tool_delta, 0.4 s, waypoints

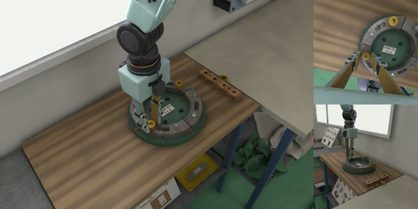R -54 684 539, 0 100 0, 70 0 71, 39. Base. Camera 1585, -4 74 67, 100 5 0

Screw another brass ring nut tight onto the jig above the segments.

R500500500500500500484 B500500500
